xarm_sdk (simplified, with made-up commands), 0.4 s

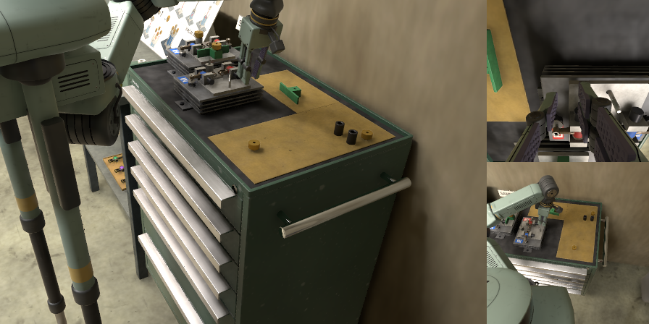R 639 -44 85, 5 27 -96, -98 18 0, 25. Base. Camera -111 -817 545, 57 60 -56, 74 -67 5
arm.set_servo_cartesian([639.2, -44.0, 85.1, -179.8, 15.9, -100.5])
arm.set_gripper_position(179)
base.move(0.0, 0.0, 0.0)

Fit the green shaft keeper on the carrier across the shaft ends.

arm.set_servo_cartesian([699.4, -65.0, 76.2, -180.1, 8.5, -103.8])
arm.set_gripper_position(320)
base.move(-0.1, 0.0, 0.0)
